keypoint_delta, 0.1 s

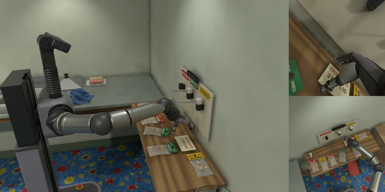R 174 641 975, 0 100 9, 98 -2 18, 81, tips 13 -9 104, 18 87 105, 3 87 105, -10 86 102. Base. Camera 688, -1 41 91, 100 2 0

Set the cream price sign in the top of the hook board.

R499517501505501501496501499t500505501i500496501m500498500r500498500 B500500500
